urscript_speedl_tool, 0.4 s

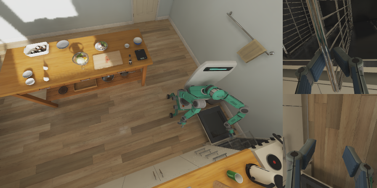R 666 1501 86, 5 89 -45, -11 45 89, 46. L 1479 1569 -89, 28 29 -92, 8 -96 -27, 13. Base. Camera 2128, 4 93 37, 100 -4 0

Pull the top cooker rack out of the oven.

speedl(in_tool([0.000, 0.000, 0.000, 0.00, 0.00, 0.00]), a=5) # right
rq_move(153) # right
speedl(in_tool([-0.002, -0.061, -0.189, 0.00, 0.00, 0.00]), a=5) # left
rq_move(255) # left
set_base([0.000, 0.000, 0.000])
